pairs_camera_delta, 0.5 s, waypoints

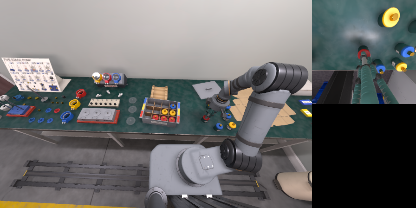R 391 90 786, 0 59 81, 71 -56 41, 16. Base. Head 0 54. Camera 765, 0 -58 -81

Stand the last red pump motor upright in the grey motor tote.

position x=+0 y=-5 z=-8 rotation rx=+0.1 ry=+0.0 rz=+0.0 grip=-16 | head pan=-0.1 tilt=+0.0
